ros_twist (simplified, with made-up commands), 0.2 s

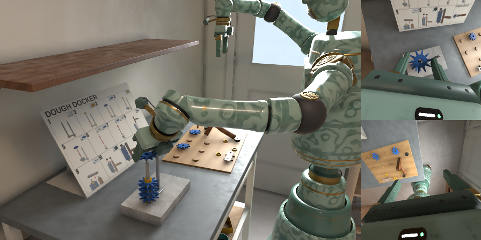R 495 -120 361, 0 0 -100, 0 -100 0, 110. L 521 596 185, 55 -32 -77, -51 -86 -1, 55. Base. Camera 179 1216 552, 34 -87 -36, -93 -36 -1

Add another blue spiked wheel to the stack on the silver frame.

right_twist: {linear: {x: 0.000, y: 0.000, z: 0.000}, angular: {x: 0.00, y: 0.00, z: 0.00}}
right_gripper: {position: 0.110}
left_twist: {linear: {x: -0.002, y: -0.001, z: -0.026}, angular: {x: 0.00, y: 0.00, z: 0.00}}
left_gripper: {position: 0.047}
cmd_vel: {linear: {x: 0.000, y: 0.000}, angular: {z: 0.00}}
